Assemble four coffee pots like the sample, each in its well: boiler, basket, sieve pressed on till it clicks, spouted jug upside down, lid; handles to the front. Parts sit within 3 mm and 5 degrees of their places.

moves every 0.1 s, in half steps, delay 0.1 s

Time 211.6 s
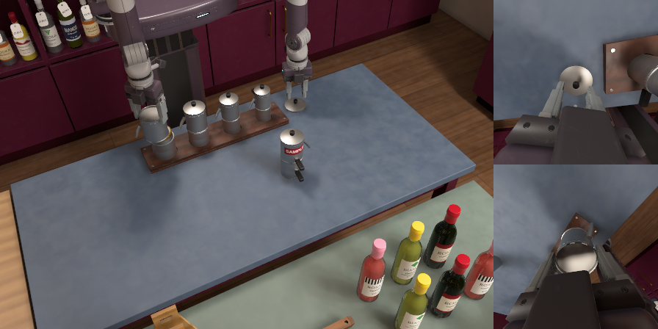C547 R417742529500600500406500534075e411617543 L529778592500600500400500491044e520652601

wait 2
R501504516
R506508529
R506508532
R506508528
R503510517
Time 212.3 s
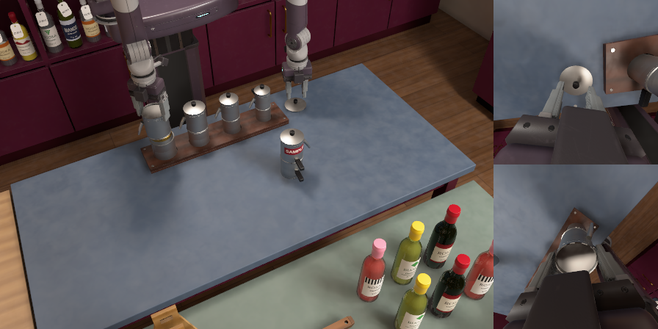C547 R418744534500600500406500534075e413618544 L529778592500600500400500491044e520652601

R501512507
R500514500
R497516501
R496514503
R499510502
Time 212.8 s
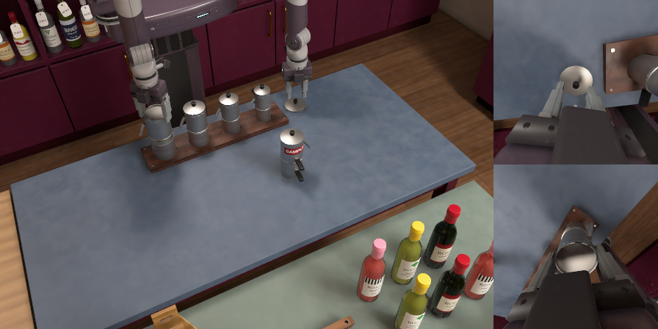C547 R418747536500600500406500534075e415620543 L529778592500600500400500491044e520652601

Re494504513
Re493502514
Re492500516
Re492500516
Re492500516
Re492502516
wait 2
R499512502
R499524502
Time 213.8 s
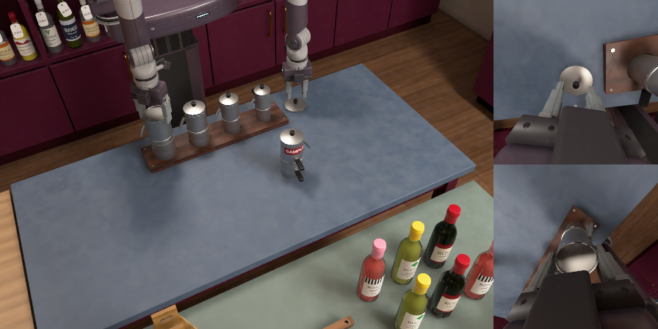C547 R418748536500600500406500534075e415621542 L529778592500600500400500491044e520652601

R497520501
hold
hold
hold
R501500503
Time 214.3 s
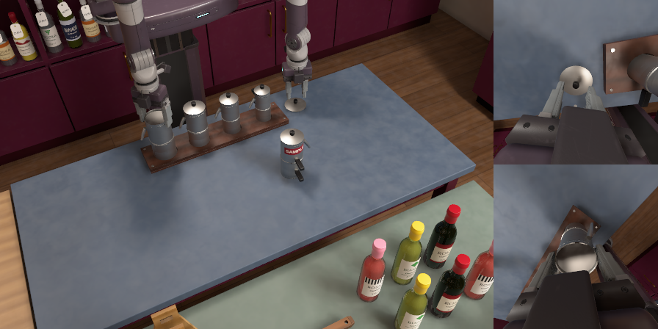C547 R418751536500600500406500534075e416624540 L529778592500600500400500491044e520652601

R501502503
R499504502
hold
R499502502
R499504502500500500519 L499504502
